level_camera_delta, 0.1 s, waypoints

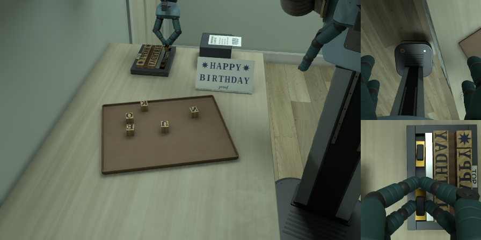R -46 558 1170, -6 91 -42, -99 0 14, 0, tips 19 -7 128, 19 5 128, -19 11 130, -19 -12 130. L 285 303 535, 0 100 0, -88 0 47, 112, tips 19 66 131, 19 -66 131, -19 -66 131, -19 66 131. Base. Camera 629, 0 61 79, 100 -1 0

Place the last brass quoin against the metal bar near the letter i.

R497510499498501483501t500498501i500502501m500495498r500504498 L500500500500500500500 B500499500
